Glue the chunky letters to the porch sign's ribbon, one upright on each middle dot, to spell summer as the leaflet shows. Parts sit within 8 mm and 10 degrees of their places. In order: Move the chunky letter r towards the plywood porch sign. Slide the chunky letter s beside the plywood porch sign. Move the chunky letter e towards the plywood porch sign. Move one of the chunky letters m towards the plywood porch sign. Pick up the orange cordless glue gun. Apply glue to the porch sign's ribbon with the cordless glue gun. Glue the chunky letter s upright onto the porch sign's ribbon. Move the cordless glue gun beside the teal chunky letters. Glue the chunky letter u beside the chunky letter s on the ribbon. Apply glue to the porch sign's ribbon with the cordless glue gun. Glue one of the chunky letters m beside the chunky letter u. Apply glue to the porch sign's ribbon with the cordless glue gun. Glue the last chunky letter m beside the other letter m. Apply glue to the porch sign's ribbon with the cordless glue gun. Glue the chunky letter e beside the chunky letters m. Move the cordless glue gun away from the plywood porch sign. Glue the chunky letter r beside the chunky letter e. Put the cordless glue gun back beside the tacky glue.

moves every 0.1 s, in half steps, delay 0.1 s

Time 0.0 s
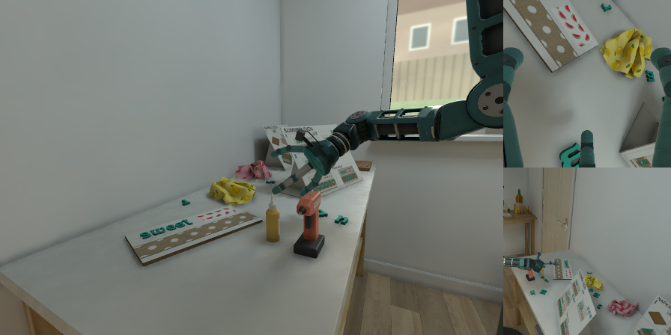C510 R522538412428557540540487591148t500416653i573542653m427542653e608493352

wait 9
R498498500502498500500
R491492506506492492500t500506500i495497500m505497500
R480484513513484485500t500512500i490494500m510494500
R465476518519474477500t500511500i490494500m510494500
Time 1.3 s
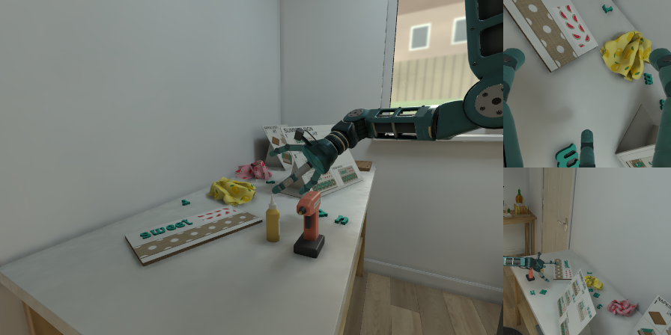C510 R521537413428558539536483592144t500420653i569540653m430540653e607493353

R456470522528464469500t500509500i491495500m509495500
R449466520535454465500t500506500i491495500m509495500
R446466514541448464500t500505500i491495500m509495500
R446470506543446466500t500505500i491495500m509495500
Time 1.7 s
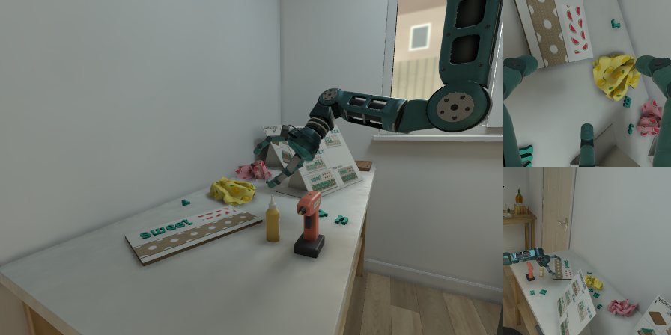C510 R510530417433566532497454589114t500433653i556532653m444532653e595494369

R446474498546446467500t500507500i491495500m509495500
R450478489549446471500t500508500i490494500m510494500
R451478484550446474500t500508500i490494500m510494500
R453480482550446476500t500508499i490494498m510494498
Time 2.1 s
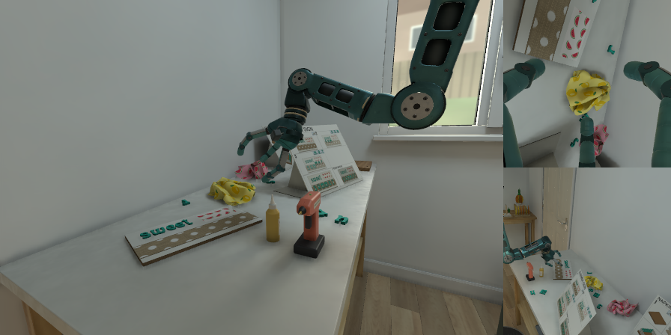C510 R500525416435570530455433558091t500442653i544526653m456526653e583493376

R455478482552446478500t500508500i490494493m510494493
R459478481552446478500t500508500i490494489m510494489
R460478478552448476500t500510499i489494486m511494486
R463482480548450475500t500512493i490494490m510494490
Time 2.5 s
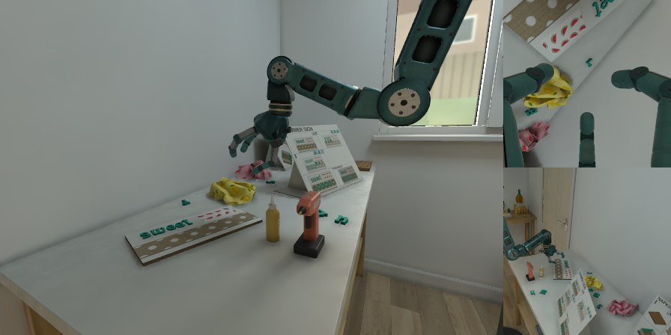C510 R490521412435569531429430508062t500452652i530517642m470518642e574491375

R467486481543452474500t500512489i491495495m509495495
R475492487535460474500t500512486i492495498m508495498
R484498491523470476500t500511490i495497499m505497499
R493500495513482485500t500509495i497498500m503498500
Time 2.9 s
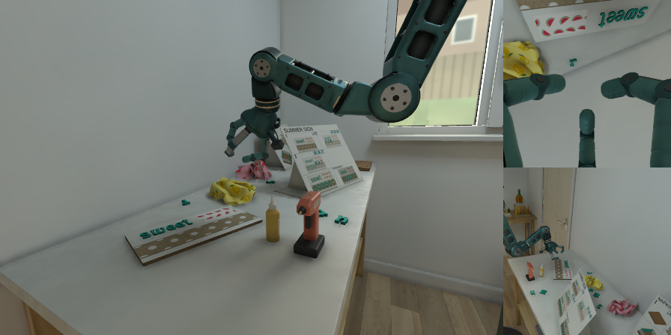C510 R485519409438573530421445472038t500467639i521512636m479512636e569489373

Rt500506499
Rt500505500
Rt500504500
Rt500504499i499499499m501499499 B501500500
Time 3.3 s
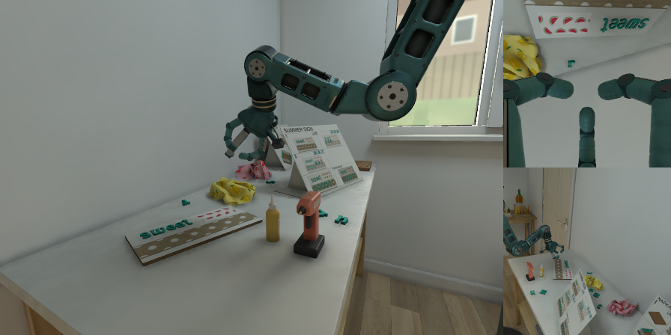C510 R485519408440574529421450466029t500476637i519511637m481511637e567489373

Rt500502500i499500500m501500500 B507500499
Rt500501499i497498499m503498499 B518500497
R497502503t500501500i500500501m500500501 B532500494
Ri501500500m499500500 B544500491
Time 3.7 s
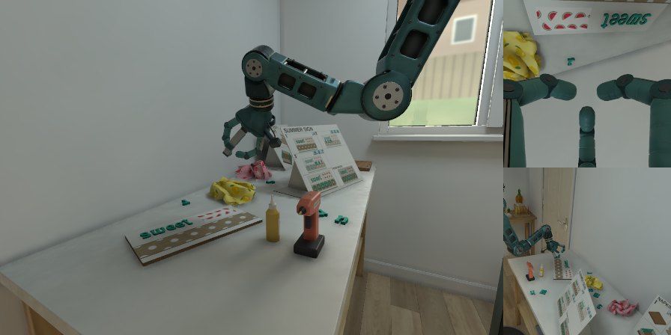C510 R482518411440574530421449466025t500478636i518510636m482510636e564489375

B554499489
B560499488
B564499489
B565499490
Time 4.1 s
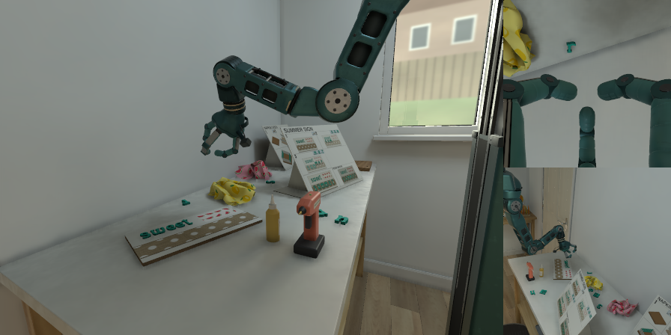C510 R461519431441574532419450469026t500479636i519511636m481511636e542489392

B562499489
B556500490
B548500492
B537500493
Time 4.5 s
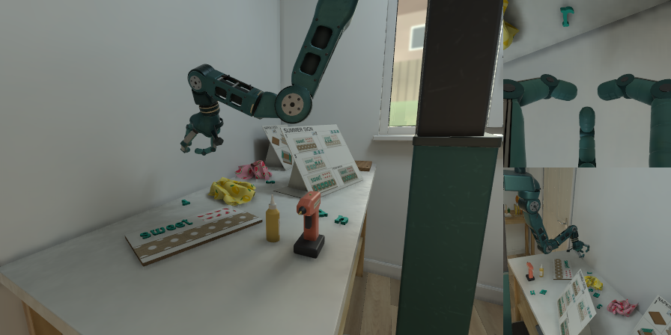C510 R443520449442575533418450472026t500479636i519511636m481511636e523489408

B525500494
B511500498
hold
hold
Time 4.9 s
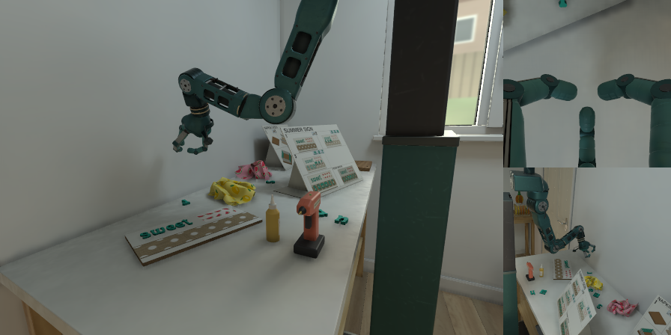C510 R439520454443575534418450472026t500479636i519511636m481511636e518489412

R503500497 B500500500
R498514500e500514500
R495532503e498530500
R497546503e500542500
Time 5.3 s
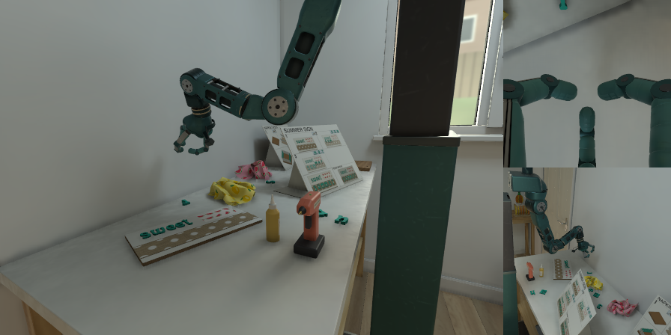C510 R439521454442574534418449472026t500479636i519511636m481511636e518489412

R500554500e502544500
R504552499e504544499
R504542499e502542500
R500536500e500542500
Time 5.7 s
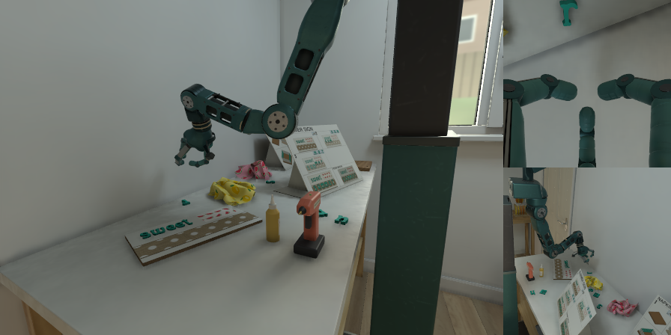C510 R439533454443574534418450472026t500479636i519511636m481511636e518501412

R498542500e498542500
R498544500e498544500
R500542500e498544500
R500532500e496542501
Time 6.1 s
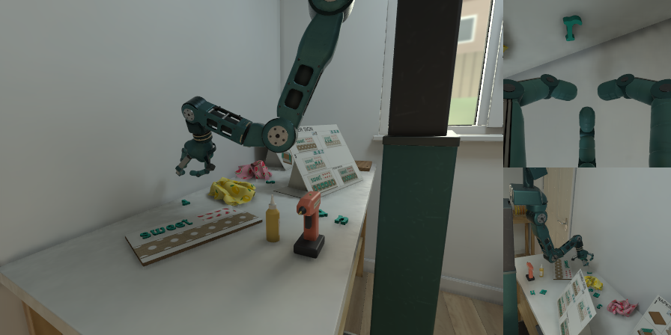C510 R439542454443574534418450472026t500479636i519511636m481511636e518510412

R500518500e496530501
hold
hold
R500502500500498498500
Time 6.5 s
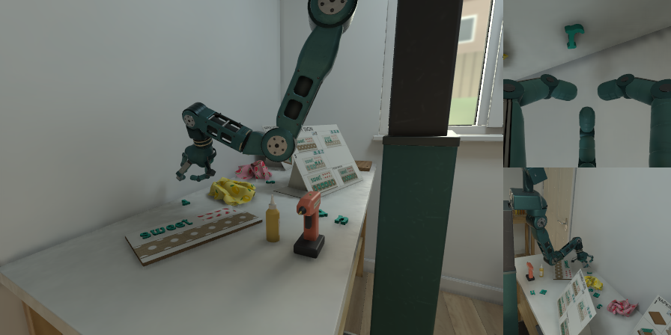C510 R439544454442574534418449472026t500479636i519511636m481511636e518514412

R499514504500494490500
R496524509498488480500
R491538514494478466500
R490544519492470457500
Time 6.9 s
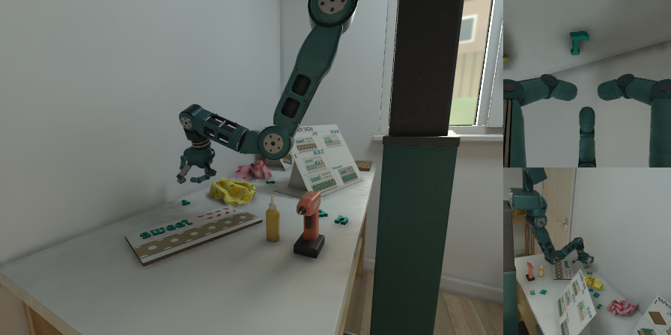C510 R438549455451582528415461465026t500479636i519511636m481511636e513511415

R493544516489466449500t500499500
R498538511486462446500
R502526502487454450500
R503518495491446459500
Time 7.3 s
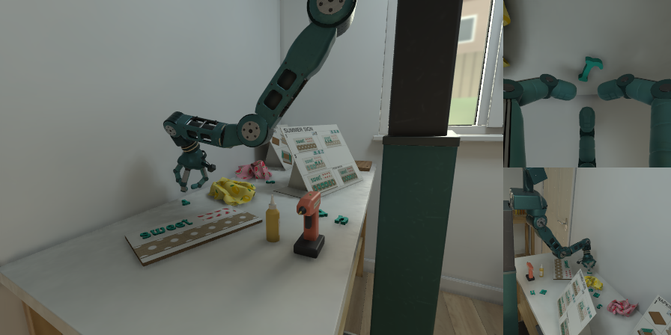C510 R438557458476596511416485447027t500478636i519511636m481511636e502504419

R498510492495440468500
R494506491499440476500
R494504493498450482500
R495502497497464486500
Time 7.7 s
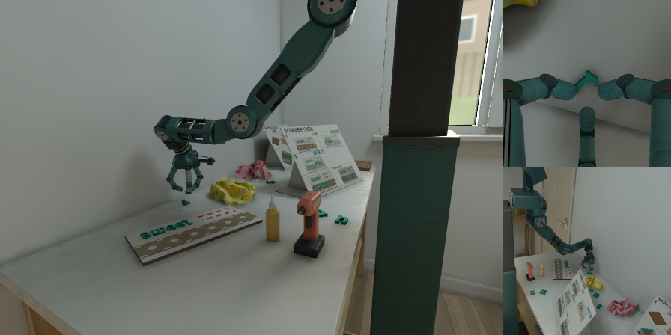C510 R438559456497600501447499415027t500478636i519511636m481511636e494498420

R498500498498482492500
hold
R500500500
hold
R500506500
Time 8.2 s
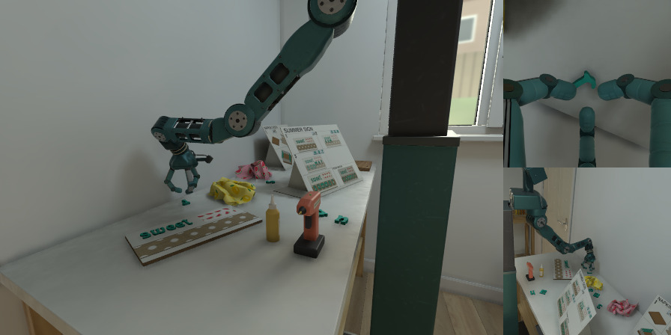C510 R438559455500600500454500411027t500478636i519511636m481511636e493497420

R500532500
R498558500500498500500
R498554500
R500538500
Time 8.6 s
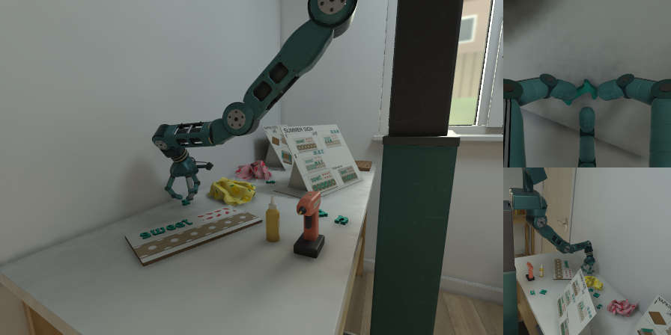C510 R438567455500600500454500411027t500478636i519511636m481511636e492496421

R500524500
R500516500
R500510500
Rt500500501i500500501
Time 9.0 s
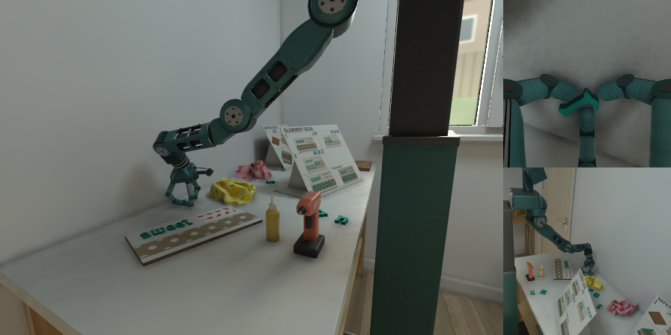C510 R438571455500600500454500411027t500478636i519511635m482511636e490494421

Rm500500501
hold
Rt500502501i499499501m501499501
R502504500t500504501i497498501m503498501
R502500500
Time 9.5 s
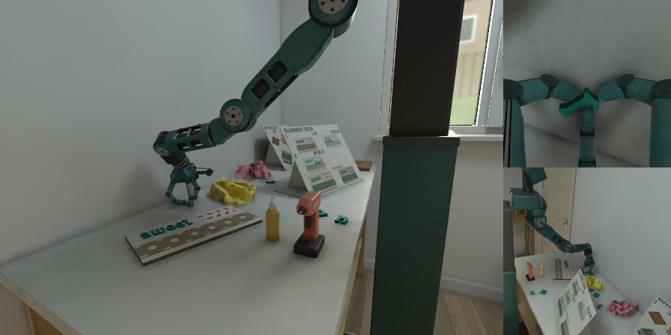C510 R437571456500600501454500411025t500480636i518511636m482510636e490494421

R502500500t500504500i496498500m504498500
Rt500504500i496498500m504498500
Rt500504500i496498500m504498500
Rt500504500i496498500m504498500
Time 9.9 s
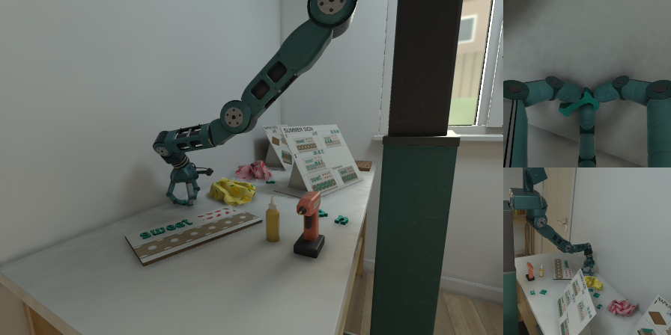C510 R438571456500600500454500411014t500485636i514508636m487508636e490495421

Rt500504500i496498500m504498500
Rt500504500i501500500m500500501
Rt500500499i498499498m502499498
Rt500502497i495497496m505497496
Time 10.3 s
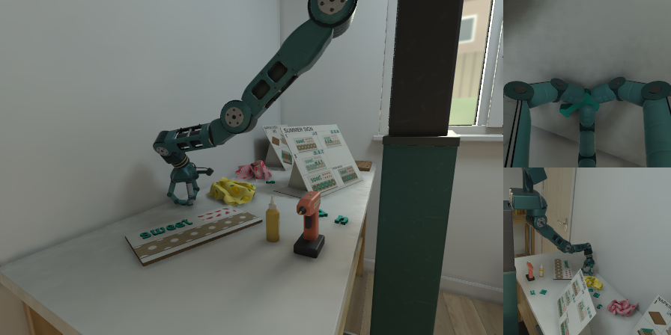C510 R438571455500600500454500411010t500488637i512507637m488507637e490495421

hold
R500500500
Ri496498498
hold
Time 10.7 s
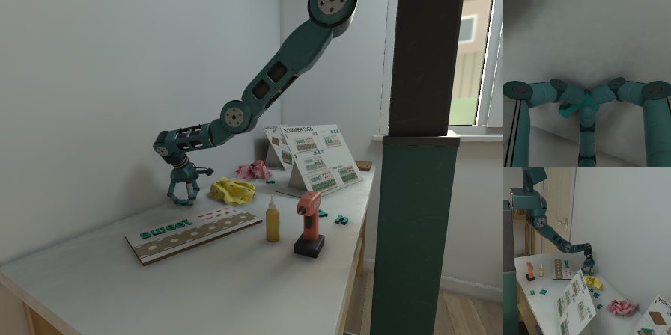C510 R438571455500600500454500411009t500488636i512507636m488507636e490495421

hold
R500488500
R500474498
R500468492499506506500i495497497
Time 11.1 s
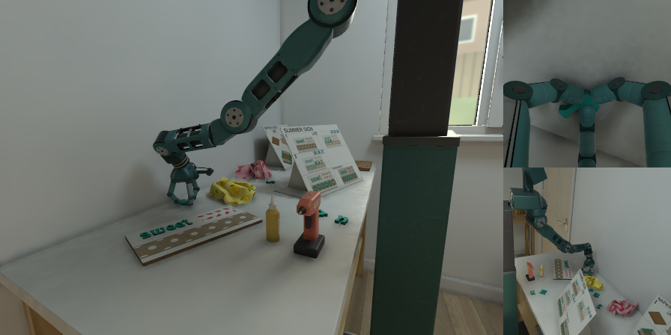C510 R438569455500600500454500411009t500488636i512507636m488507636e491496421

R502468483501514514500
R507470468501524522500m506497496
R508472455499534531500
R510474442497542540500
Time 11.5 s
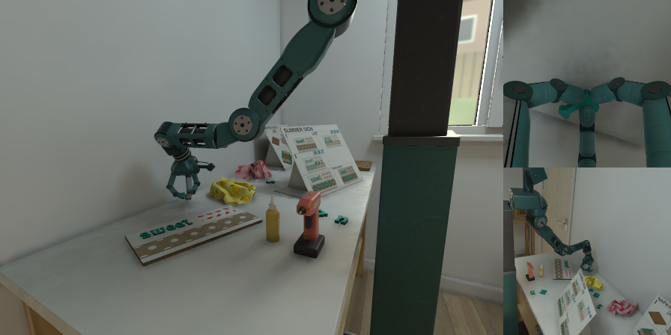C510 R438562451488599502444494418009t500488636i512507636m489507636e500504416

R512478436494546544500
R515482429488548546500
R515486429482548545500
R515490429477546542500
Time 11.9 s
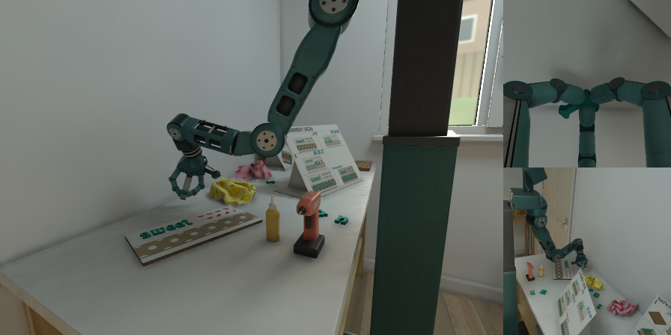C510 R440558437458591505425469441009t500488636i511507636m489507636e516513410

R514494427474546539500
R516496425470544531500
R515496423465544526500
R517496420462544521500
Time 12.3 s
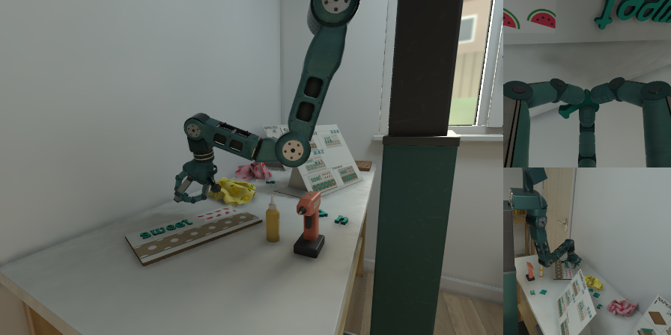C510 R442556421438578507423441476009t500488636i511507636m489507636e530518405

R515496421461544517500
R515498421458544512500
R517500420457544508500
R517502420456542504500
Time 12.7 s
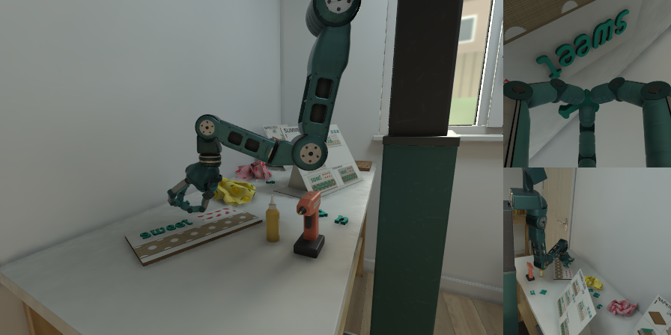C510 R446555404432573507430432519009t500488636i511507636m489507636e537519403

R516502418455542500500
R514504419456544494500
R515506421457544489500
R515506423460546485500
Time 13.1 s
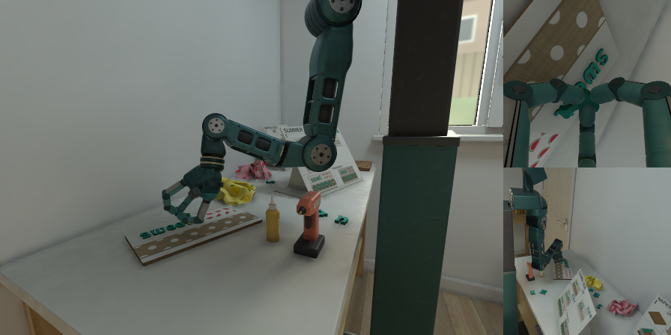C510 R449556387435576506442445560009t500488636i511507636m489507636e540519402

R513506423461546480500
R511506424464546475500
R512508426467546473500
R512512427470548468500
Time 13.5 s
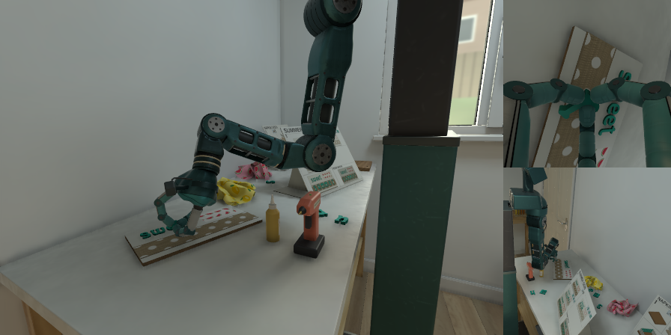C510 R453557371449586504461473588009t500488636i511507636m489507636e536519400

R511514430474548465500
R511516430478550464500
R511516432481550463500
R512518436486548464500
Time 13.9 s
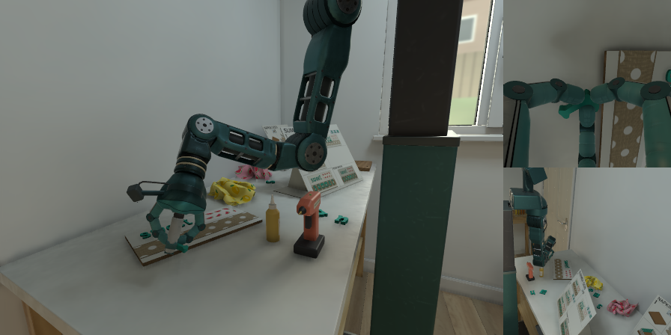C510 R456561356474597502492495600009t500488636i511507636m489507636e528517395

R509516441490544465500
R509514451494536473500
R507512466496526480500
R504520483497516488500
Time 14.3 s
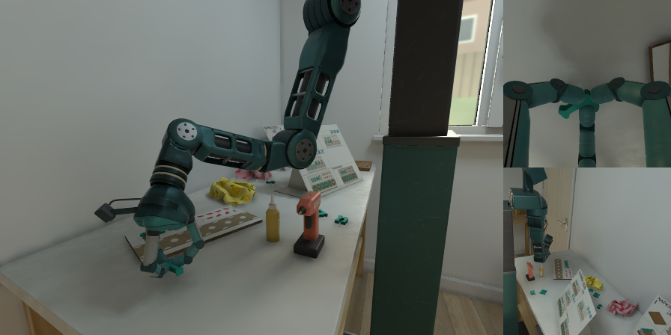C510 R458564345495600501518500598009t500488636i511507636m489507636e523515391

R501526494
R502526500
R500520502
R500514502
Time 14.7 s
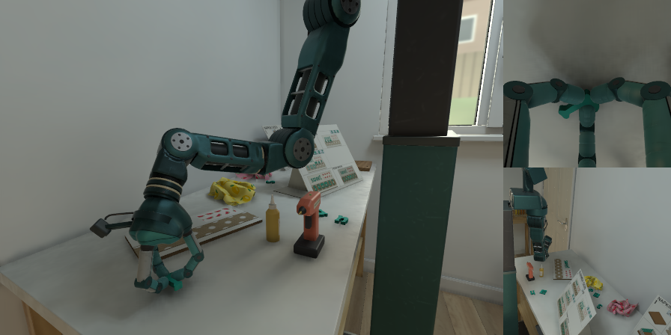C510 R459569343501600500525500597009t500488636i511507636m489507636e522514390

R500512502
Rt500502499i494498496
hold
hold
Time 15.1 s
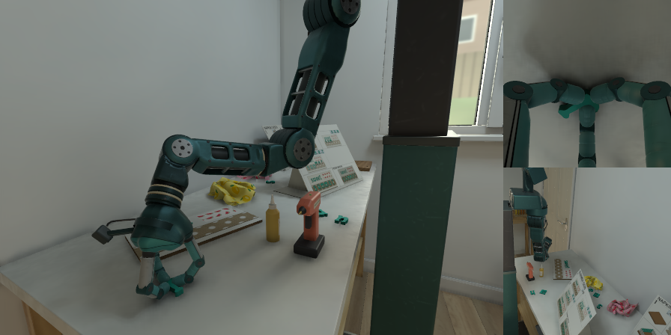C510 R459571343500600500525500597009t500488636i511507636m489507636e522514390

Rt500501500i497499498m503498498
R500498500t500500499i499500500m501500500
R500496500t500499500i501500500m499500500
R500494500t500498500i502501500m498501500
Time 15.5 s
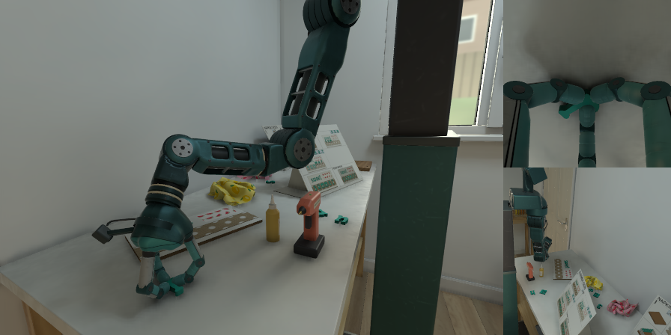C510 R459571343500600500525500597010t500487635i512507636m488507636e522514390

R500490500t500497500i502501500m497501500
R500486500t500497500i503502500m497502500
R500480500t500491500i507504500m492504500
R500474502500498502500t500486502i512507500m489507500
